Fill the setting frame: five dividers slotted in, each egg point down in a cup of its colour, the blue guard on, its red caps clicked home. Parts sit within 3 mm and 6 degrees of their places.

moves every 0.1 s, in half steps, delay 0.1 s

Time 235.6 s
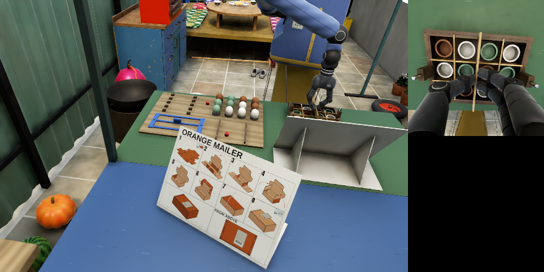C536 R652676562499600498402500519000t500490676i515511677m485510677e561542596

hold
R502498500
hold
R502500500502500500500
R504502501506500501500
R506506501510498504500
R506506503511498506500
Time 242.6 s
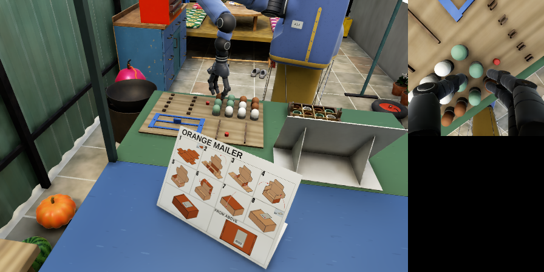C536 R526673584500600500443500582043t500466676i515532678m485532678e483547675

R504496501
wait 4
R502496500
hold
R504496501
R504496501
hold
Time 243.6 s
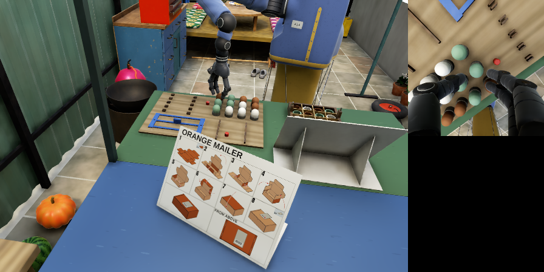C536 R526673584500600500443500582043t500466676i515532678m485532678e483547675

hold
R502504500e500502498
R502514500e501506494
R504524501
R504530501
R502530500
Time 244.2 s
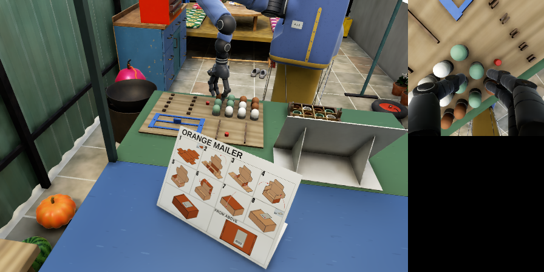C536 R526676583500600500443500582043t500466676i515532678m485532678e484547674

R502526500
R504520501
R504512501
R502504500
hold
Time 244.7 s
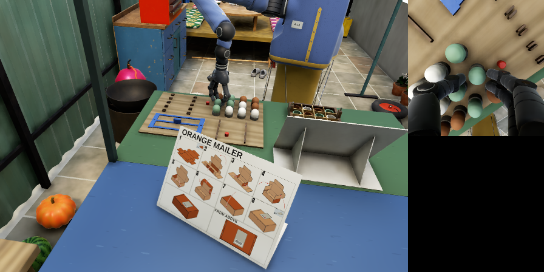C536 R526682583500600500443500582043t500466676i515532678m485532678e483551672

hold
hold
Rt500504500i500496500m500496500
hold
Rm500496500
Rt500504500i500496500m500496500
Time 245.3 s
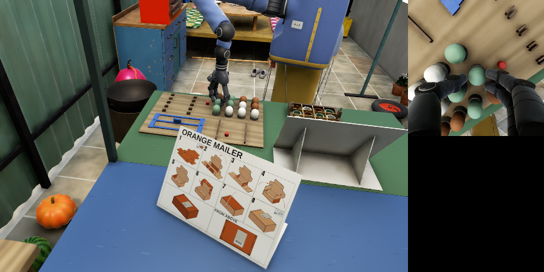C536 R526683583500600500443500582037t500470676i515529678m485529678e483551672

Rt500504500i500496500m500496500
Rm500496500
Rt500499500i500501500m500496500
Rm500496500
Rm500496500
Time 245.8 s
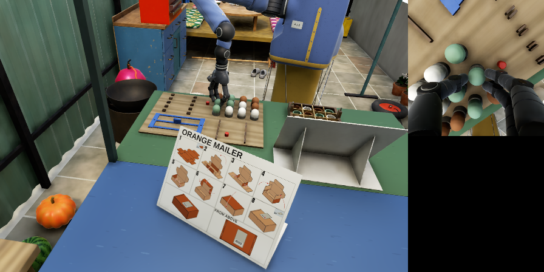C536 R526683583500600500443500582032t500472676i515528678m485524678e483551672

Rm500501500
Rt500504499i500497499m500498499
Rt500506499i500496499m500497499
R502490500
R502476500i500496500
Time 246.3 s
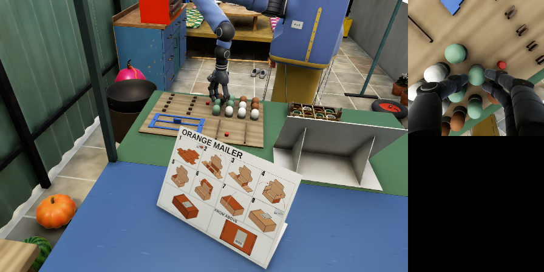C536 R526682583500600500443500582030t500473676i515527677m485523678e483551672

R504454501t500505498i500495499m500495498
R506432501t500506498i500494499m500494498e503468515
R516416499t500507498e508458512
R538406494t500508497i500493498m500494498e514454500
R563418489t500509497m500493498e519460483
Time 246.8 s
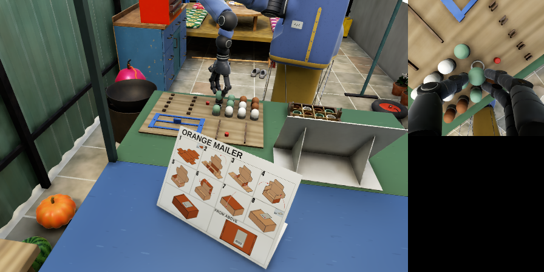C536 R529665583500600499443501582029t500473676i515526678m485522677e485542675

R586444485t500510497i500492498e528468458
R603470482t500510497m500492498e530478444
R609486481i500491497e534486435
R611494481e535494431
R611498481e537496429
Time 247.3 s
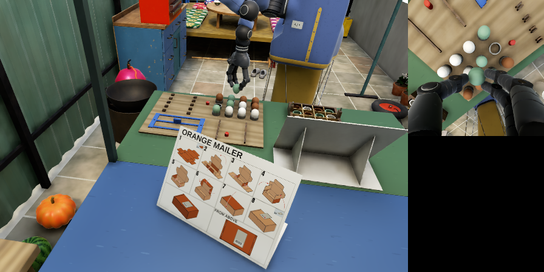C536 R551658579499600500443500582028t500474676i515526678m485522678e492536664

R611496481e541496428
R611496483e545496429
R611496481e547498429
R611498481e551500428
R611498481e553500428
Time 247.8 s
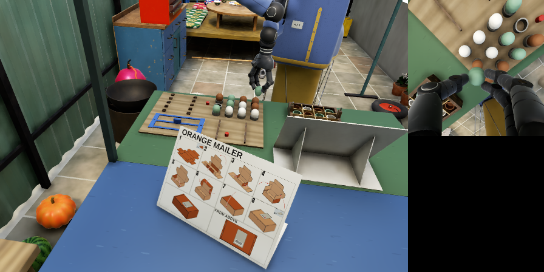C536 R583658573499600500443500582028t500474676i515526678m485522678e507533641

R611498483e557498431
R611496481
R611496481
R611496481
R611498481e570504435
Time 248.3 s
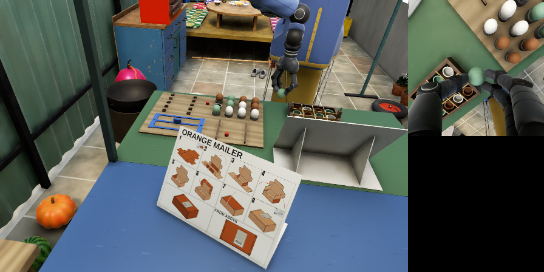C536 R611658569499600500443500582028t500474676i515526678m485522678e525532622

R611498481e576502438
R611498483e577504441
R611498481e579508443
R611496481e583508446
R607502482e578512451
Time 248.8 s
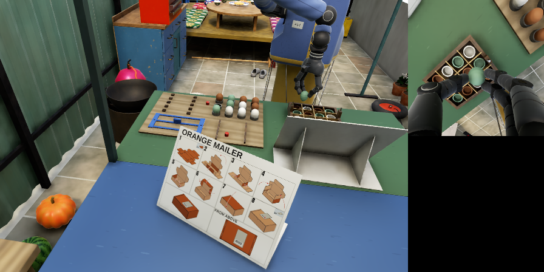C536 R637658564500600500443500582028t500474676i515526678m485522678e543532609

R600506483e577514455
R584514486
R563524491
R538528494
R517524497
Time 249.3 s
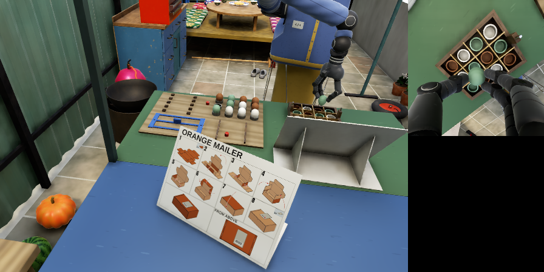C536 R658662561500600500443500582028t500474676i515526678m485522678e563536598

R504514501
R502506502
hold
hold
hold
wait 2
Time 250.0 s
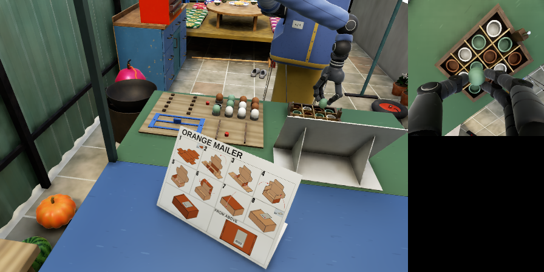C536 R659665560500600500443500582028t500474676i515526678m485522678e564539596

R502498502
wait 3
R504510503
R504522503
R504538503
R504546501
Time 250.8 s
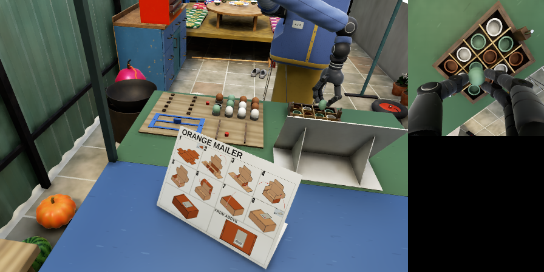C536 R659670561500600500443500582028t500474676i515526678m485522678e565542595

R504550501
R504544501
R502532502e503522492
R502520502e501512496
R502510502
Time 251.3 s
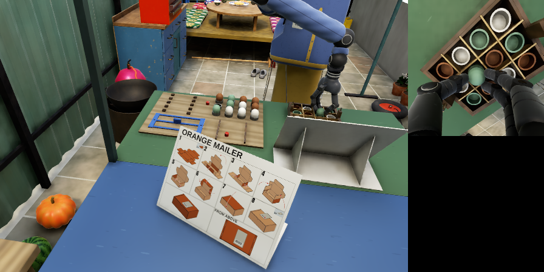C536 R659680561500600500443500582028t500474676i515526678m485522678e566548592

hold
hold
Rt500508498i500493498m500494498
R502498500t500503499i500498499m500498499
R502496500t500499500i500501500m500501500
R502494500t500498500i500502500m500502500
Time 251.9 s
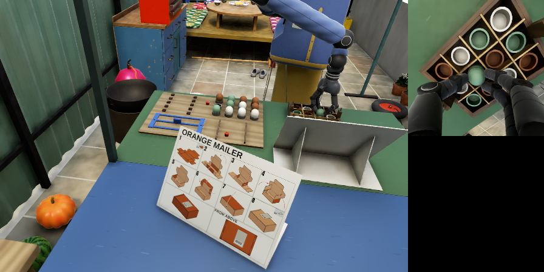C536 R659680561500600500443500582030t500472676i515527678m485523678e566549592

R502482502t500497500i500503500m500503500
R500466502t500496500i500504500m500504500
R491444503t500496500i500504500m500508500
R475434506t500497500
R443442512
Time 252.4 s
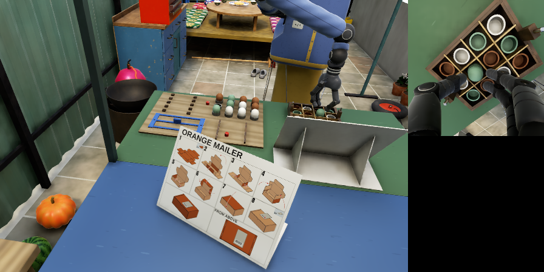C536 R656670561500600500443500582041t500467676i515531678m485530678e562542596

R412462517t500499500m500503500e421472547
R393480522e407482553
R388492523i500501500e407492555
R391498521e409496557
R393498520e412498560
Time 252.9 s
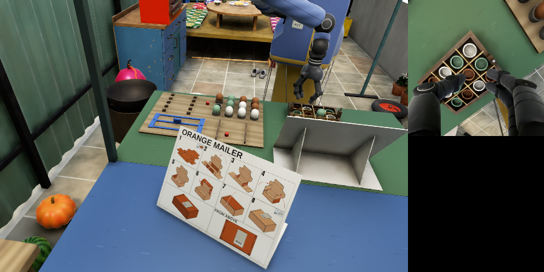C536 R633666565501600499442501582043t500467676i515532678m485533678e544537606

R393498522e416498562
R391498521
R391498521
R391498519
R391498519e428502573
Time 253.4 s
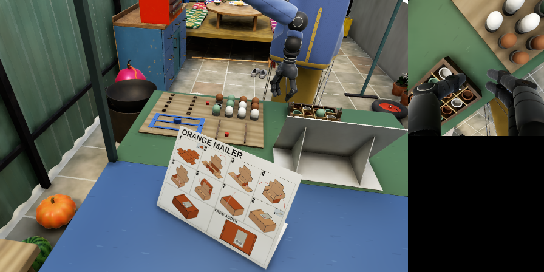C536 R604666570501600500442501582044t500467676i515533678m485533678e521537623

R391498521e432500575
R391496521e436504576
R393500522e438508576
R397504520e445512571
R405508518e452514565
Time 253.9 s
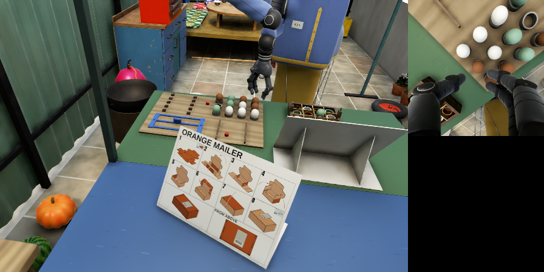C536 R574666575501600500442501582044t500467676i515533678m485533678e503538643

R426516515e463520546
R447524511e475522528
R473526505e486520510
R491520503e494516501
R502510500
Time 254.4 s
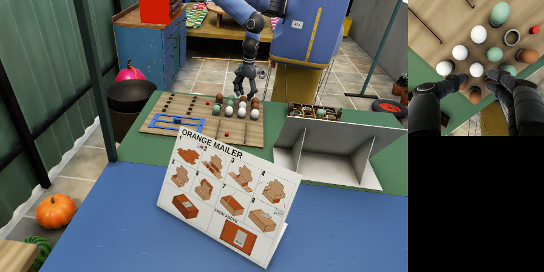C536 R559672578501600500442500582044t500467676i515533678m485533678e495542654

hold
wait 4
R504496501
hold
R504496501
hold
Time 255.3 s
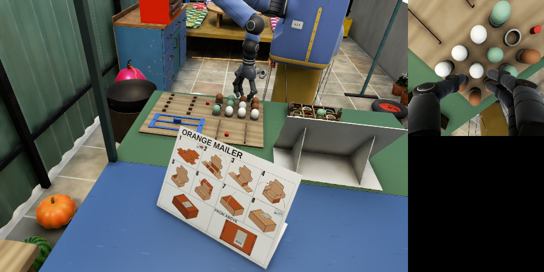C536 R559672578500600500443500582044t500467676i515533678m485533678e495542653

hold
R504504501
R504514503
R504526503
R504530501
R504530501
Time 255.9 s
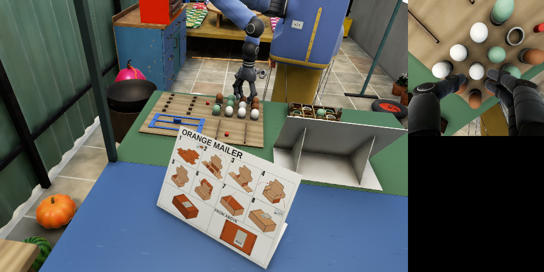C536 R559677578500600500443500582044t500467676i515533678m485533678e495544652

R502526500
R502522502
R502514502
hold
hold
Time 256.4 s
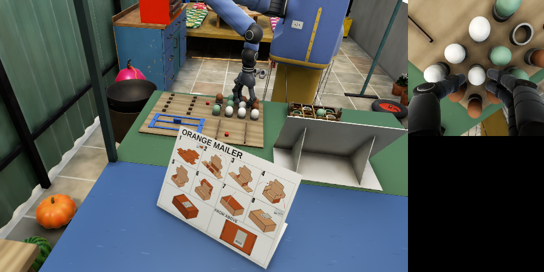C536 R559683578500600500443500582044t500467676i515533678m485533678e494549650

R504498501
hold
Rt500503500i500497500m500497500
Rt500504500i500496500m500496500
hold
Rt500504500i500496500m500496500
Rt500504500i500496500m500496500
Ri500496500m500496500
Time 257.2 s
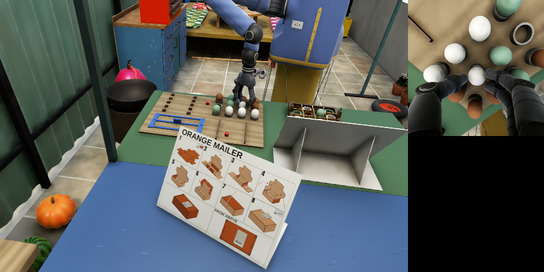C536 R559683578500600500443500582035t500471676i515529678m485529678e494549650

Rt500499500i500501500m500496500
Rm500496500
Rm500496500
Rm500496500
Rm500496500
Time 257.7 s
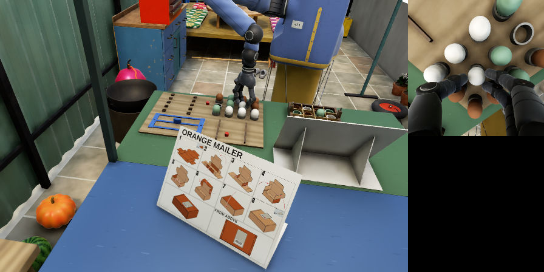C536 R559683578500600500443500582032t500471676i515529678m485523678e494549650

Rm500501500
Rt500504499i500497499m500498499
Rt500505499i500496499m500497499
R502494500
R502482500t500504499m500496499e501490504
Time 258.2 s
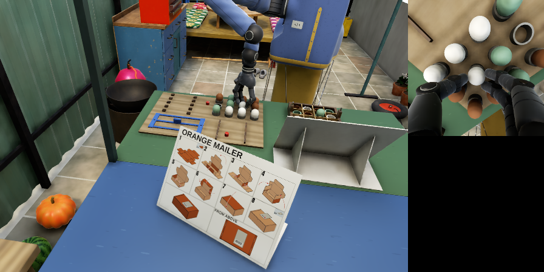C536 R559683578500600500443500582030t500472676i515527677m485522678e494549650

R502466500t500505499i500496500m500495499e503480509
R504440501t500507498i500495499m500494498e501468516
R510420500500502500500e503460519
R529410497500508500500t500508498i500494499m500493498e513454506
R552412491502516500500t500509497i500493498e524456488
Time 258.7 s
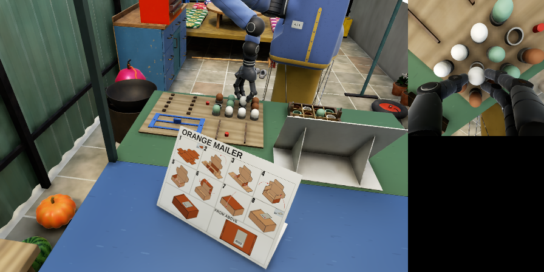C536 R560672578500600499443501582028t500473676i515526678m485521678e495542653

R580432486502518500500t500510497m500492498e537466464
R601460481502518500500t500511497i500492498m500491498e545480443
R611482479500518500500m500491497e551490430
R613492479500518500500i500491498e556496427
R613496481500518500500e558502427
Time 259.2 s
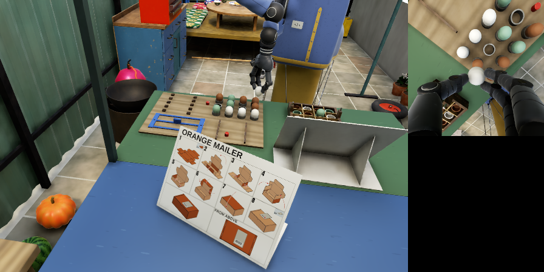C536 R580658574500600500456500590027t500474676i515526678m485521678e506533643

R613498481500518498500e560506427
R615498482500520498500e563506428
R615498482500520500500
R613498479500518500500
R613496479498518498500
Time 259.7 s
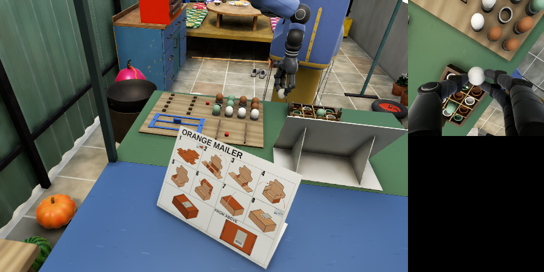C536 R609658569500600500473500596027t500473676i515526678m485520678e524533623

R611498481498518498500e574510440
R611496481500518500500e581506441
R613496479500518500500e585508442
R615498480500518500500i500491497m500495499e583512446
R613498481498518500500e586514448
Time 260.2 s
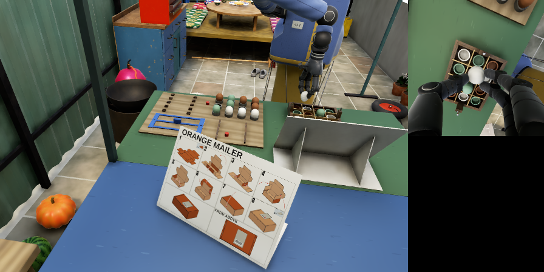C536 R641658563500600500490500600025t500474676i515526678m485518677e551535603

R611500481498518500500e588516452
R607504482498518500500e585518458
R598510483500516498500e582522462
R577520487500512498500
R554526491498508500500
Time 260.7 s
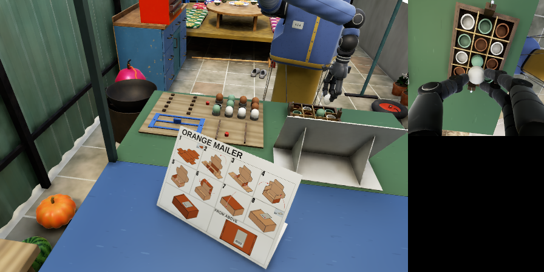C536 R666659559500600500505500600025t500474676i515526678m485518677e570538594

R527528497
R510520500
R502510502t500509497
Rt500506498i500493498m500497499
hold
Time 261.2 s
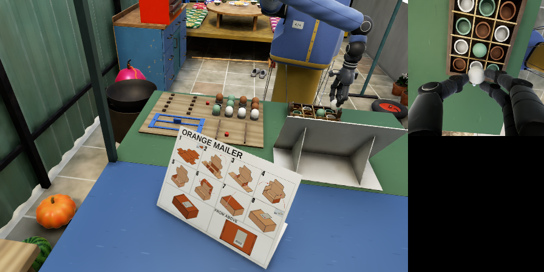C536 R673665558500600500509500600025t500474676i515526678m485518677e577543591

hold
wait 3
R500498502
hold
hold
hold
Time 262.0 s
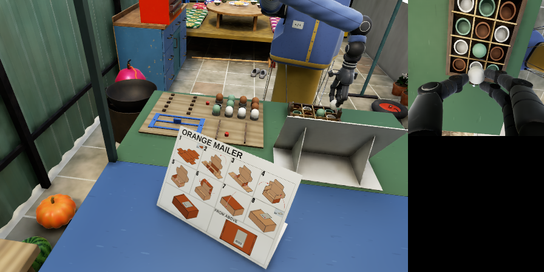C536 R673665558500600500508500600026t500474676i515526678m485518677e576543591

R504510501
R506522499
R506536499
R504546499
R504548501
R502542500
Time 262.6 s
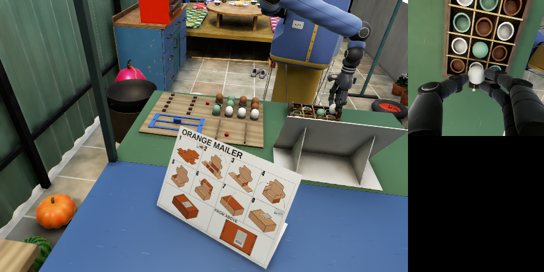C536 R674672558500600500508500600026t500474676i515526678m485518677e577548589

R502532502500500500500m500498499
R502522502
hold
hold
Rt500508497i500492497m500497499
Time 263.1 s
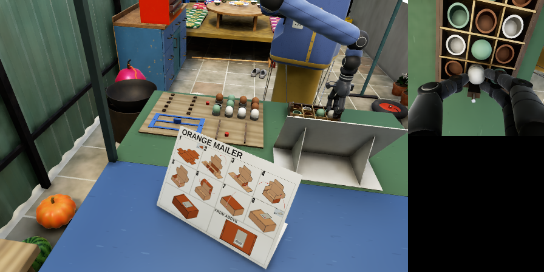C536 R674680558500600500508500600026t500474676i515526678m485519677e578553587

Rt500507498m500498500
Rt500506499i500494498
Rt500502500i500498500m500499500
Rt500499500i500501500m500501500
R502498502t500498500i500502500m500502500
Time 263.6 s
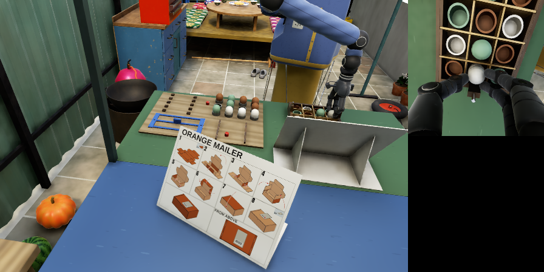C536 R674680557500600500508500600027t500473676i515527678m485519677e578553587

R502494502t500497500i500503500m500504500
R502482502t500496500i500504500m500505500
R500466502t500494500i500505500m500512500
R487446502t500496500i500503500e481462515
R469434503e468454523
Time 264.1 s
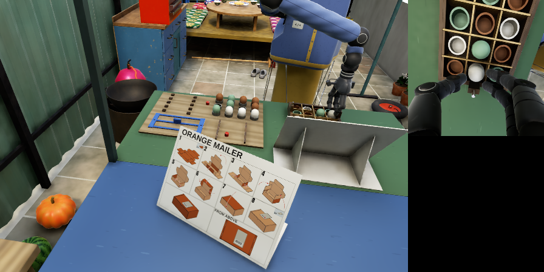C536 R674676558500600500508500600039t500468676i515532678m485527677e577551588

R436442505m500503501e440462530
R407462508e416476536
R389482509e401486541
R386494510e403494544
R386498510e405498546
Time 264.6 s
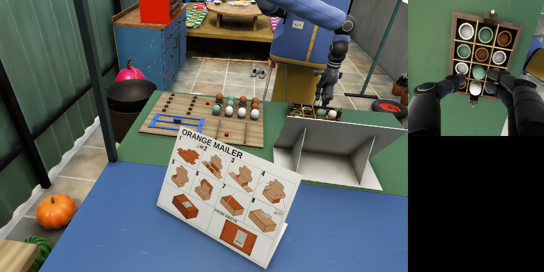C536 R649665559501600500508500600043t500467676i515532678m485532678e555542599

R389498509e408498549
R391498509e412498551
R389498509e415500554
R388498511e419500557
R389498509e423500559
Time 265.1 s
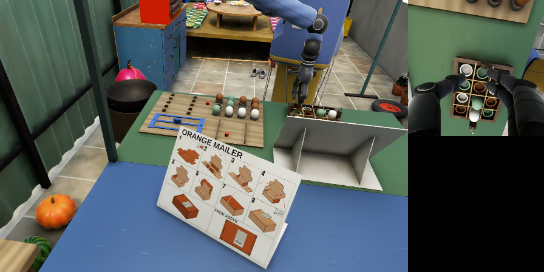C536 R619665561501600500508500600043t500467676i515532678m485532678e532541613

R389498509e424500562
R389498509e426502564
R389498509e432504563
R389498509e436502566
R389498509e438506566
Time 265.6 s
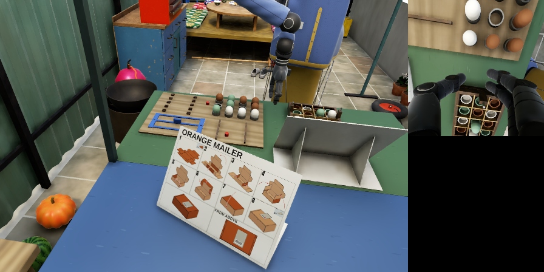C536 R592666563501600500508500600043t500467676i515532678m485532678e516541626

R388498511e444504565
R389498509e448506564
R389496509e450506564
R389496509e455508561
R389498509e457508561
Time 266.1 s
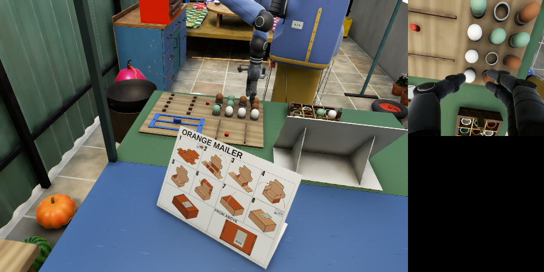C536 R563666565501600500508500600043t500467676i515532678m485532678e501541644

R389498509e461510558
R388500511e466510555
R393502510e471510548
R403508507e475514540
R424516505e481518525
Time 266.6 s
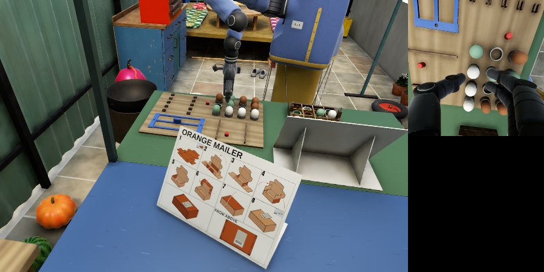C536 R531667566501600500508500600043t500467676i515532678m485532678e490543661

R446524505e485520516
R471524503e491518506
R491518503
R502510502
R504502501
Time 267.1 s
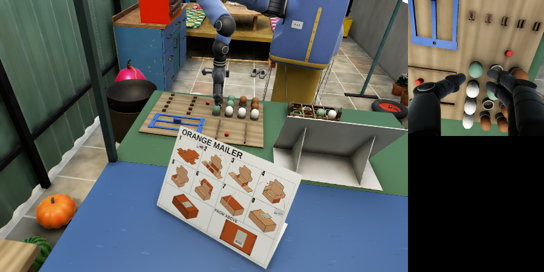C536 R523673567500600500508500600043t500467676i515532678m485532678e488547663

hold
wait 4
R504496501
R504494501
hold
R504496501
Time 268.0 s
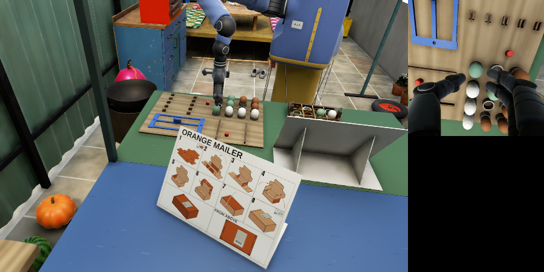C536 R523672567500600500508500600043t500467676i515532678m485532678e489547663

hold
R504500501
R504506499
R504512499
R504522499
R502530498
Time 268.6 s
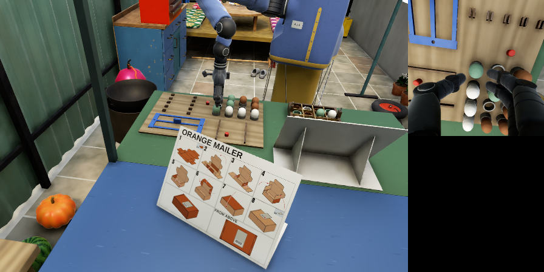C536 R523676566500600500508500600043t500467676i515532678m485532678e489548661

R502532498
R502528500
R502520502
R504512503
R504504501
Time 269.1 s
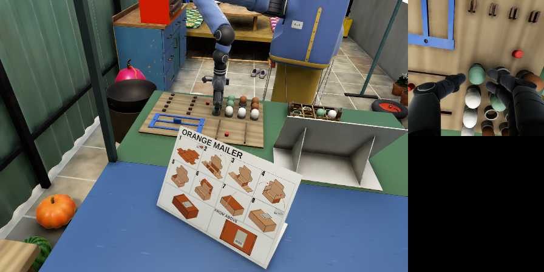C536 R523682566500600500508500600043t500467676i515532678m485532678e488552660

hold
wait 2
R502498502t500505500i500495500m500494500
hold
Rm500494500
Rt500505500i500495500m500494500
